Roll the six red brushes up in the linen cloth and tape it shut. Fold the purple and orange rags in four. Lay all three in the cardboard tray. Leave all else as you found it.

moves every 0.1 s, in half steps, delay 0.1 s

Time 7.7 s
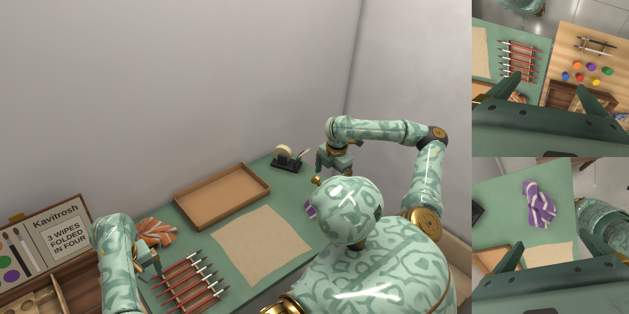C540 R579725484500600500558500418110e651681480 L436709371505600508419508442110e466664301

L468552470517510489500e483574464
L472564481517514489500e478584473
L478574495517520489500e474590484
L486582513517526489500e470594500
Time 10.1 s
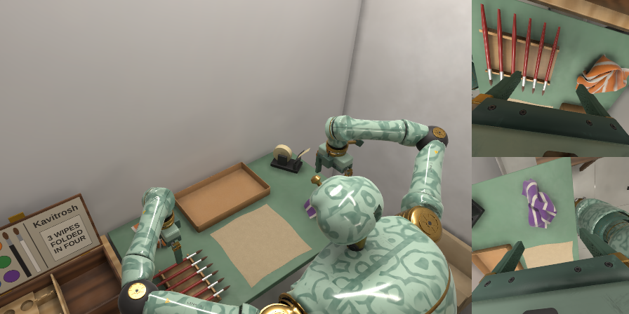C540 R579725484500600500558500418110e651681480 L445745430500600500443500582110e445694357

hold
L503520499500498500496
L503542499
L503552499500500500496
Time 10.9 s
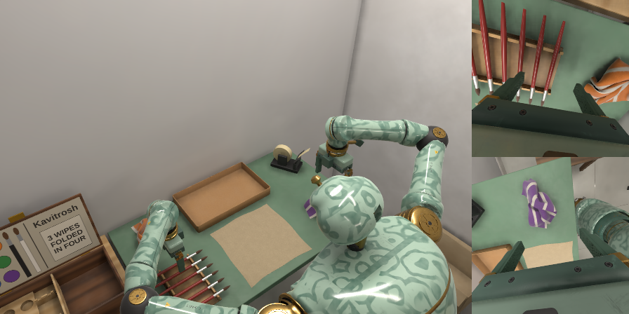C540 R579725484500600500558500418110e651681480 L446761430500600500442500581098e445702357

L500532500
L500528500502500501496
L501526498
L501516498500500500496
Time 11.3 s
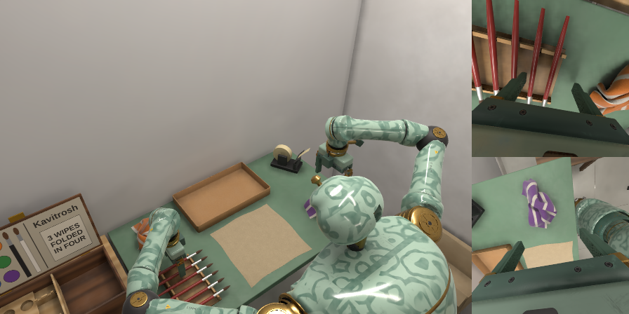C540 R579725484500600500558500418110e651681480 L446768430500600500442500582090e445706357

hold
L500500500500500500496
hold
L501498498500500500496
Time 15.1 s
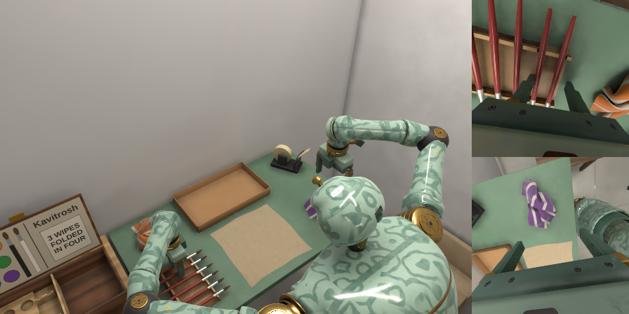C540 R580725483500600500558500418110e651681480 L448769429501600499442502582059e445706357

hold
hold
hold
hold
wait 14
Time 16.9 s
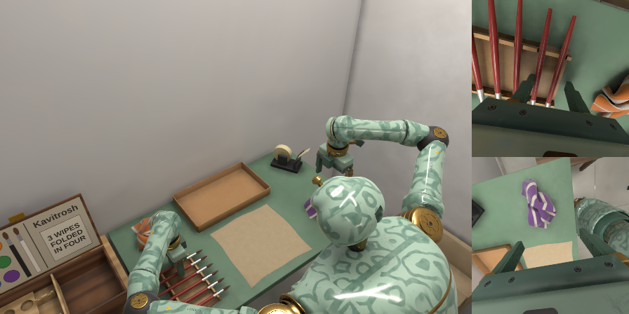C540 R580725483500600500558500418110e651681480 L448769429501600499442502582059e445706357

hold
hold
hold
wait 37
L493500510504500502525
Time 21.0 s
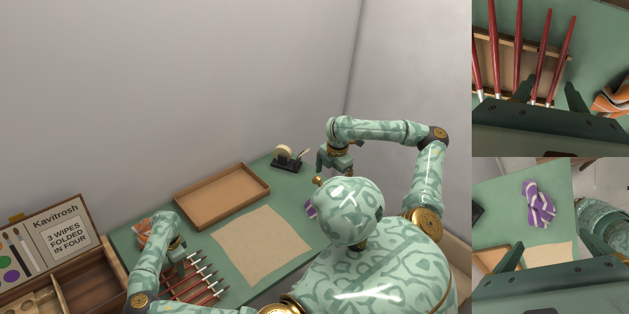C540 R580725483500600500558500418110e651681480 L448769429501600499442502582059e445706357

hold
hold
hold
L501492498
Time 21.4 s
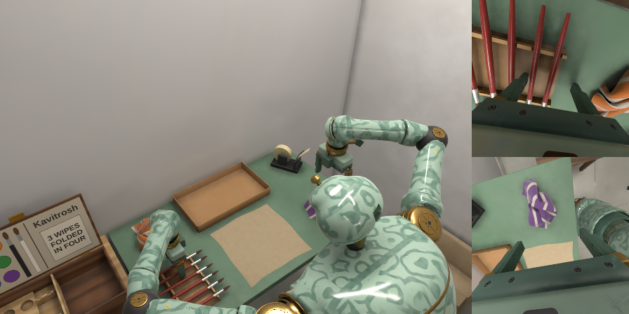C540 R579725484500600500558500418110e651681480 L447769430501600500443500582084e445706358

L500484500
L500476500
L501474498
L501478498
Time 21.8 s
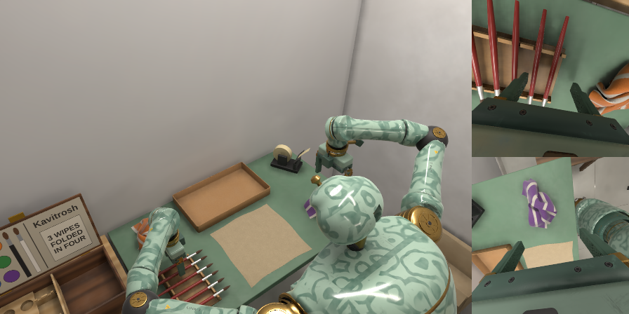C540 R579725484500600500558500418110e651681480 L447764430500600500442500582084e445704357

L500488500
hold
hold
L501498498500500500460
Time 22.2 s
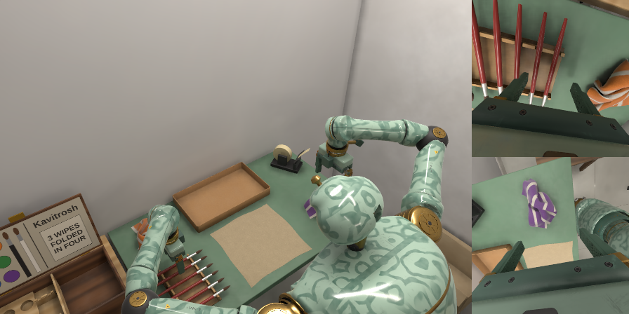C540 R579725484500600500558500418110e651681480 L446763430500600500442500582084e445704357

L501498498500500500460
L501500498500500500460
L500500500500500500472
hold
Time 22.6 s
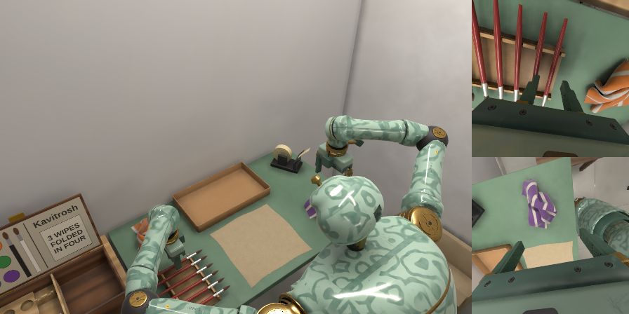C540 R579725484500600500558500418110e651681480 L446763430500600500442500582023e445704357

hold
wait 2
L501510498
L501520498
L501524498
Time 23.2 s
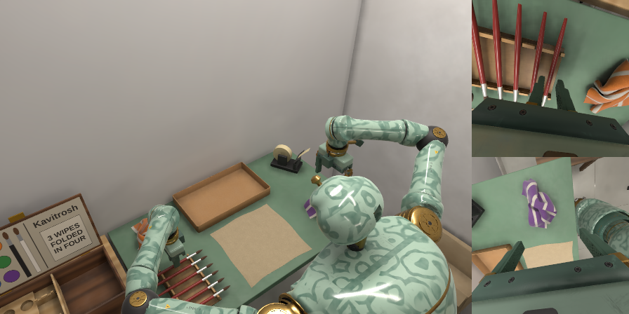C540 R579725484500600500558500418110e651681480 L447765430500600500442500582023e445705357

L501522498
L501514498
hold
hold
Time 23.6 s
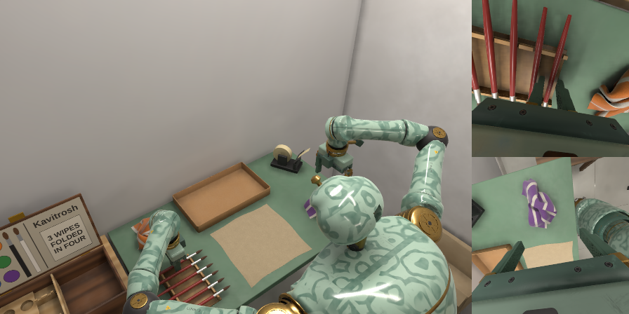C540 R579725484500600500558500418110e651681480 L447769430500600500442500582023e445707357

L500498500500500500484
hold
hold
hold
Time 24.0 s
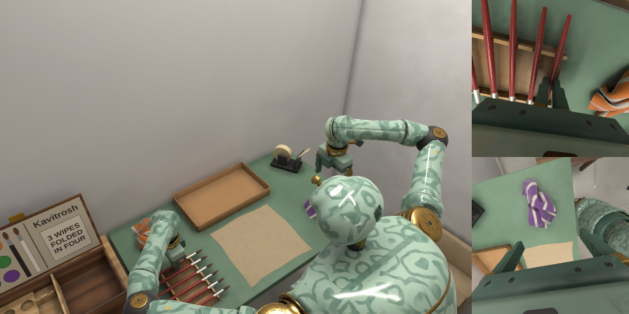C540 R579725484500600500558500418110e651681480 L446769430500600500442500582009e445706357

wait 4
L503498499
hold
L501498498
hold
hold
L501476498
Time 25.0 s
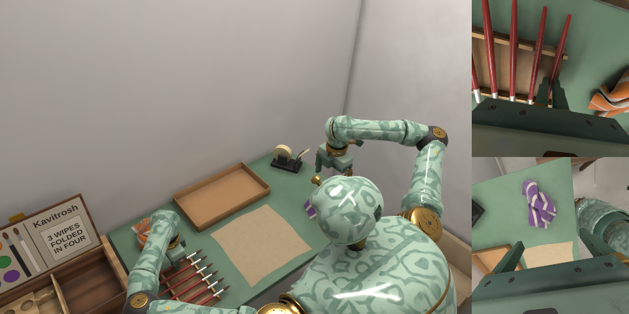C540 R579725484500600500558500418110e651681480 L447769430500600500442500582009e445706357

L503456499
L512452502
L527462509
L552478521
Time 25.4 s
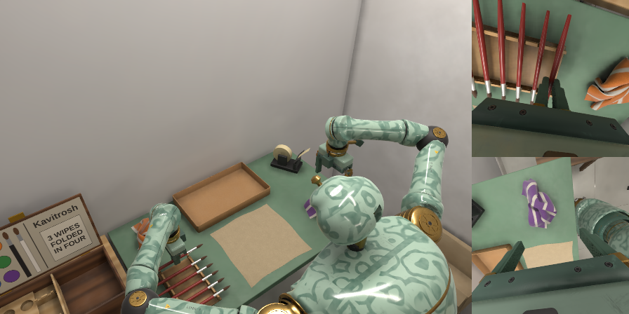C540 R579725483500600500558500418110e651681480 L449760431500600500442500582009e445702358

L576494531
L588500535
L591500534e518486552
L591500534
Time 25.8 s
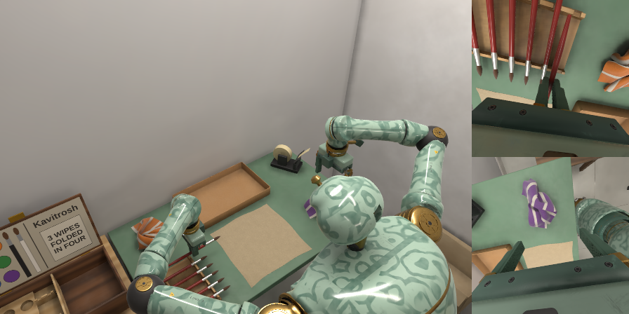C540 R579725484500600500558500418110e651681480 L467759438500600500442500582009e448700368

L589500533
L588500535
L588500535
L590500536
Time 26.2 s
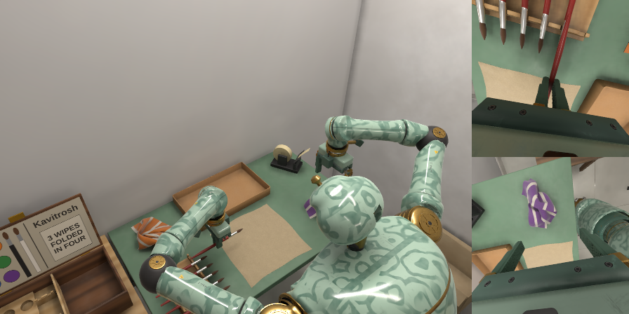C540 R579725484500600500558500418110e651681480 L486759446500600500442500582009e454698381

L591500534
L589500533500500500500
L586500534
L583504532
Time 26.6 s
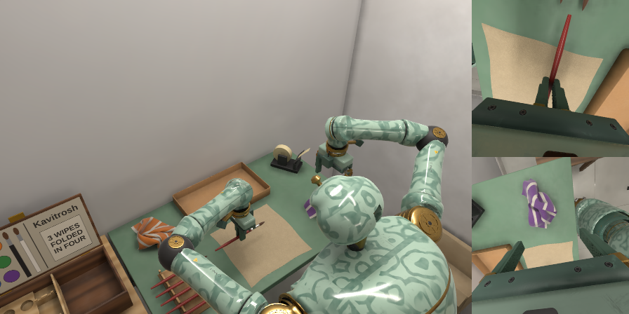C540 R579725484500600500558500418110e651681480 L506760454500600500442500582009e464697394

L574510527
L549520519
L524530510
L508538502
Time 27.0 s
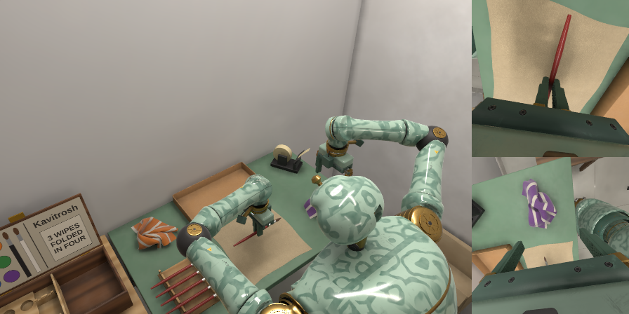C540 R579725484500600500558500418110e651681480 L517764458500600500442500582009e472699402

L503536499
L501522498
hold
hold
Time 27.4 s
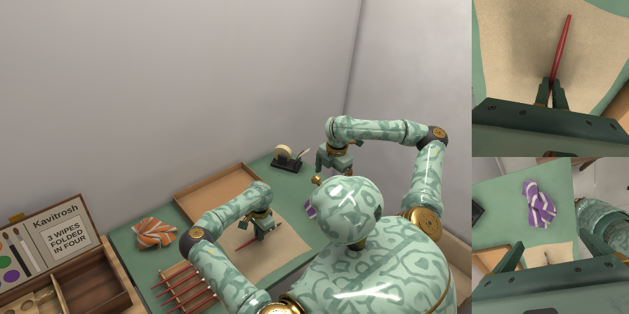C540 R579725484500600500558500418110e651681480 L517769458500600500442500582009e472703402

hold
L500504500
L500510500
L500512500
L501510498
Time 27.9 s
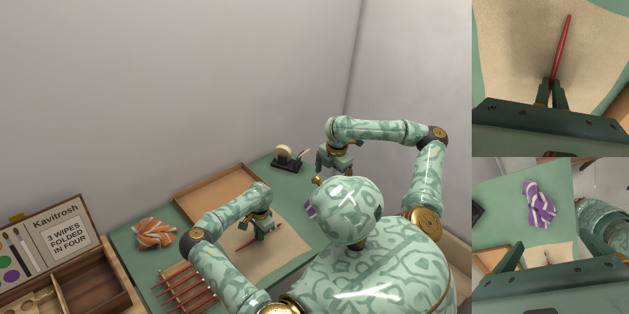C540 R579725484500600500558500418110e651681480 L517771458500600500442500582009e472704402

hold
L498500499
hold
hold
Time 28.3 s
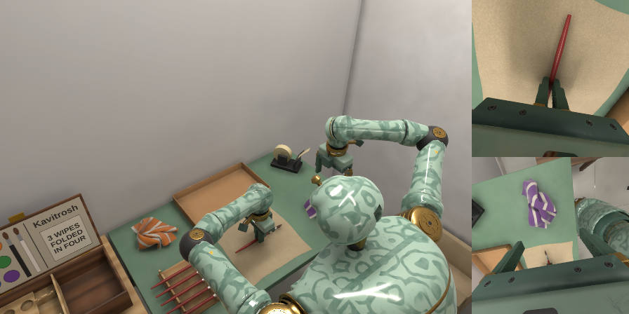C540 R579725484500600500558500418110e651681480 L517772458500600500442500582009e472705402

L501500498500500500506
hold
hold
hold
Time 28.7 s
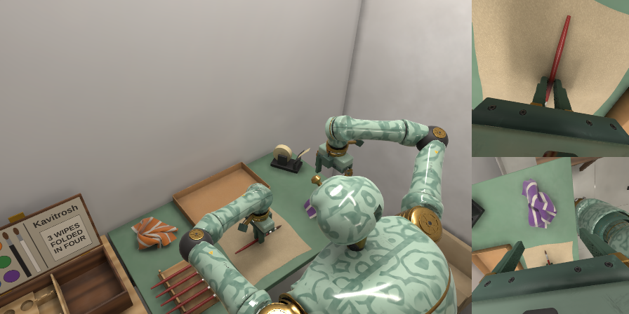C540 R579725484500600500558500418110e651681480 L517772458500600500442500582015e472705402

L500496500
L500478500
L501458498
L499452497
L492456494
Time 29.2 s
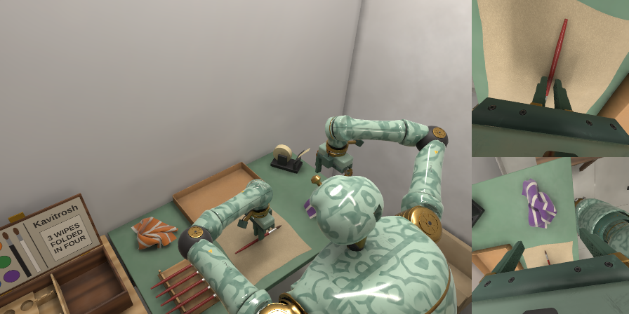C540 R579725484500600500558500418110e651681480 L517765458500600500442500582015e472700402

L471468482
L450478471500500500503
L432490462
L421496457
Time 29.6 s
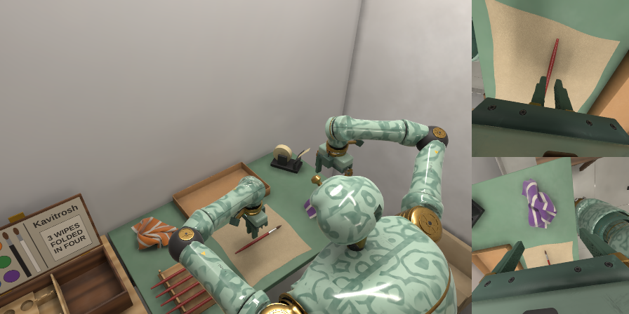C540 R579725484500600500558500418110e651681480 L507760453500600501442500582018e464697394

L416498454
L416500454
L416500454
L415500456
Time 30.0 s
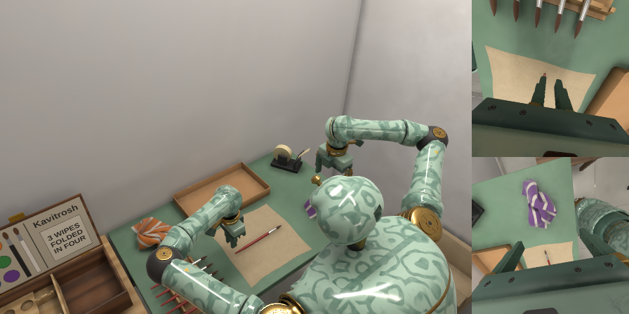C540 R579725484500600500558500418110e651681480 L489760443500600500442500582018e453698379

L415498456
L416500454499500502503
L418500455
L418500455500500500504
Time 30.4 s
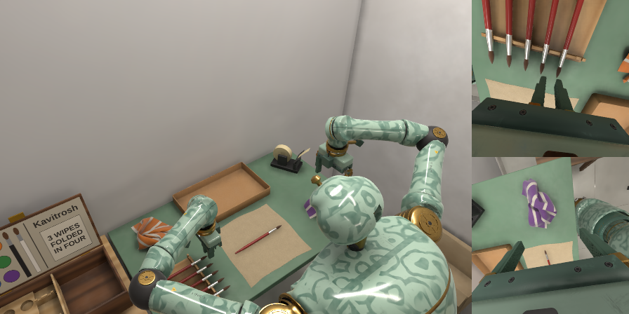C540 R579725484500600500558500418110e651681480 L470760433500600500442500582021e446700364

L416498454
L419500456
L440510469
L462520482
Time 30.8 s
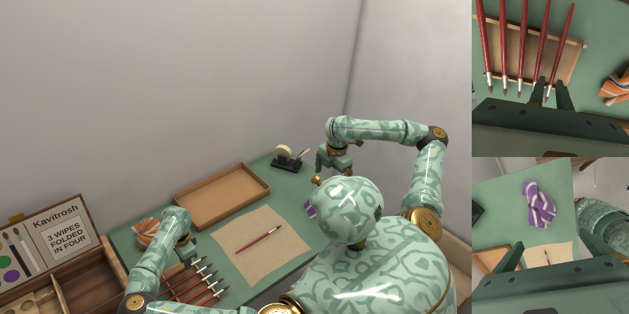C540 R579725483500600500558500418110e651681480 L454761424501600500442500582022e444701352

L481514493
hold
L501500498
hold
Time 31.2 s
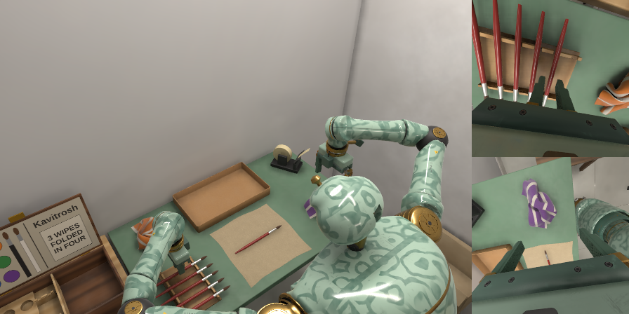C540 R579725484500600500558500418110e651681480 L451763423500600500442500582022e444703351

hold
hold
L503508499
L502520501
L500524500
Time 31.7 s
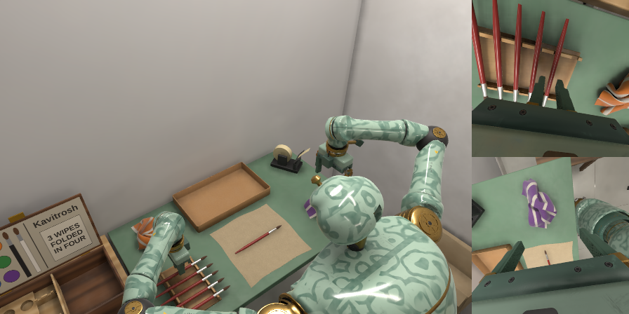C540 R579725484500600500558500418110e651681480 L451765423500600500442500582022e444704351

L500522500
L501514498
hold
hold
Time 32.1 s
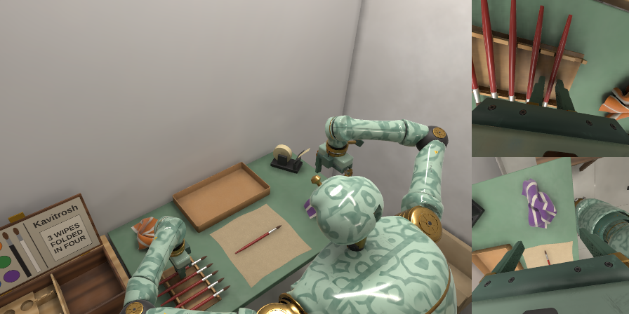C540 R579725484500600500558500418110e651681480 L451769423500600500442500582022e444705351

L500498500500500500486
hold
hold
hold
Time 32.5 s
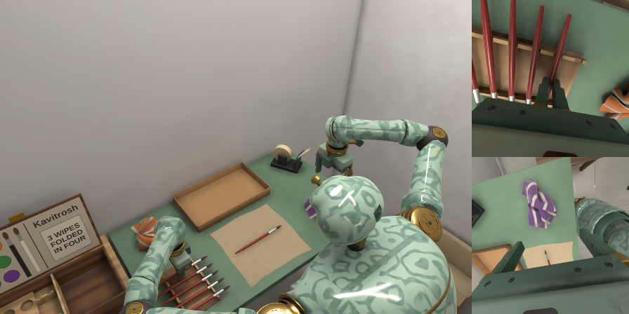C540 R579725484500600500558500418110e651681480 L451768423500600500442500582009e444705351

hold
L501498498500500500497
L501498498500500500505
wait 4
L502476501
L506454501
L523454508
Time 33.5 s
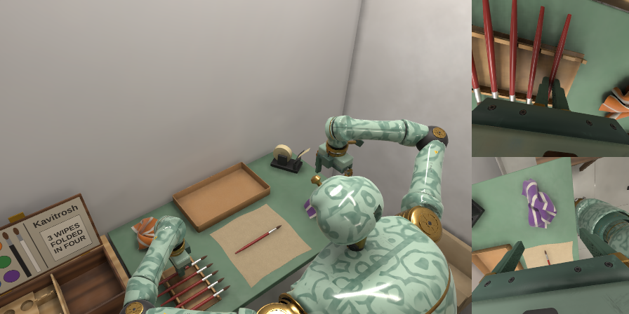C540 R579725484500600500558500418110e651681480 L451765424500600500442500582009e444703351

L544470519
L570486530
L587496536
L594500540
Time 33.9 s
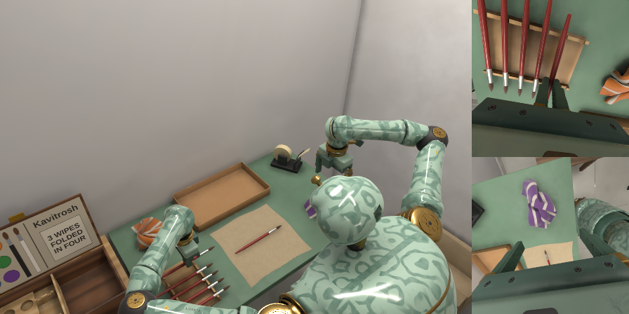C540 R579725484500600500558500418110e651681480 L463760428500600500442500582009e445700360

L594500540
L592500539
L592500539
L594500540
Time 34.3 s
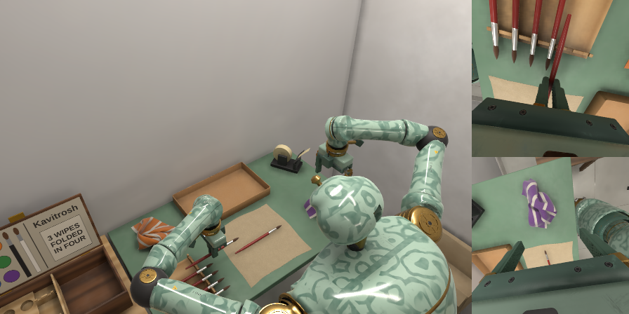C540 R579725484500600500558500418110e651681480 L483760437500600500442500582009e451699375

L594500540
L595500538
L595500538
L591500538
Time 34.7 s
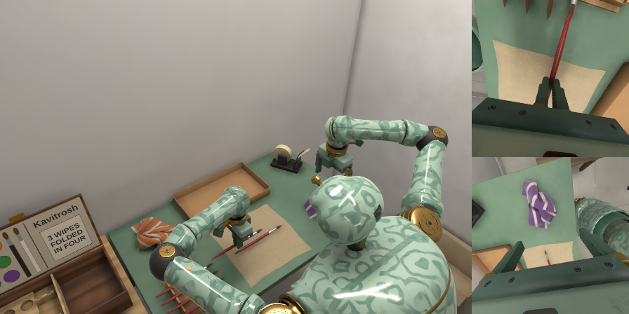C540 R579725484500600500558500418110e651681480 L504760446500600500442500582009e461697391

L585504536
L563516526
L536528514
L513538505
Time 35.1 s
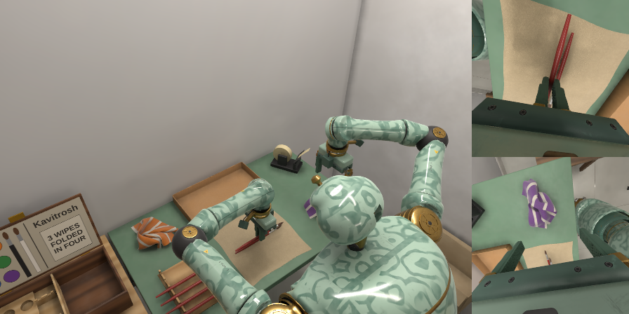C540 R579725484500600500558500418110e651681480 L520763453500600500442500582009e471699401

L502542501
L498534499500500500500
L500522500
L501510498
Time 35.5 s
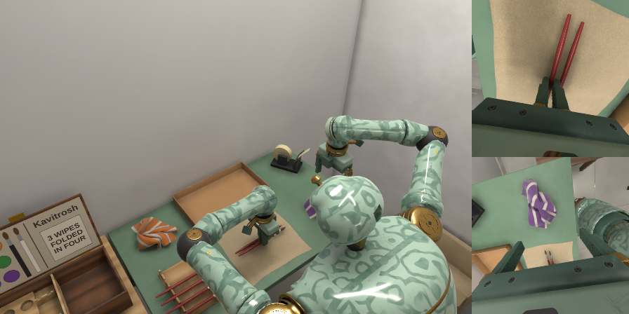C540 R579725484500600500558500418110e651681480 L520771454500600500442500582009e471704401

hold
hold
L500500500500500500510
L500500500500500500505
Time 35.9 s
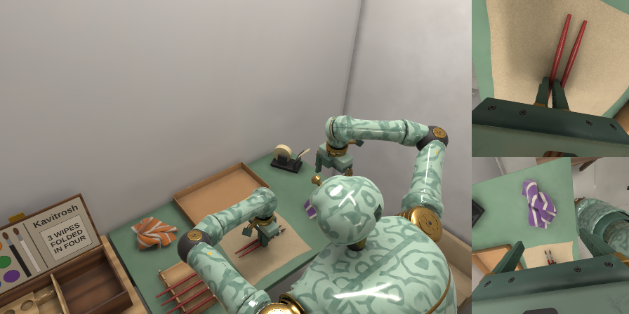C540 R579725484500600500558500418110e651681480 L521772454500600500442500582009e471705401

hold
hold
hold
hold
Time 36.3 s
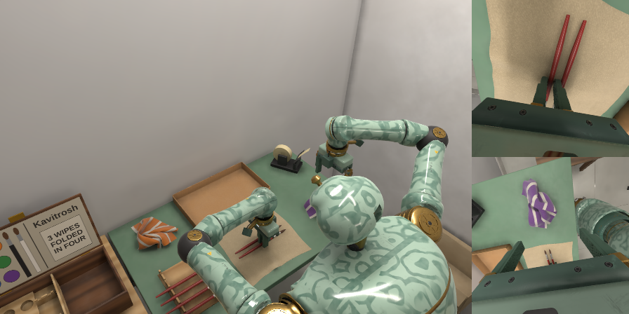C540 R579725484500600500558500418110e651681480 L521772454500600500442500582014e471705401

L501488498
L501466498
L498454499
L497454496
